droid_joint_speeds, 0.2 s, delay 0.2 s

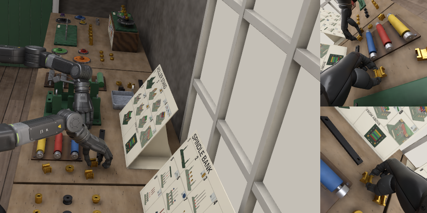R joints 127 81 -114 105 78 -54 27, 532 -425 23, 0 0 -100, 100 4 0, 27, tips 21 35 125, 22 69 128, 4 84 125, -12 84 122, -28 87 109. L joints 98 1 -79 66 101 -66 -34, 533 -153 24, -1 0 -100, 7 100 0, 28, tips 19 -33 126, 23 -67 127, 4 -84 125, -12 -85 122, -27 -87 109. Torso joints 143. Base. Camera 158 -1633 918, 40 80 -45, 92 -37 15

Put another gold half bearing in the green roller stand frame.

[0.12, -0.12, 0.07, -0.01, 0.34, 0.02, -0.38, 0.87, 0.000, 0.000, 0.000, 0.000, 0.000, 0.000, 0.000, 0.000, 0.000, 0.000, 0.000, 0.000, 0.000, 0.000, 0.000, 0.34, 0.10, 0.17, 0.01, 0.17, -0.29, 0.18, 0.87, 0.000, 0.000, 0.000, 0.000, 0.000, 0.000, 0.000, 0.000, 0.000, 0.000, 0.000, 0.000, 0.000, 0.000, 0.000, -0.001, 0.000, 0.000, 0.00]
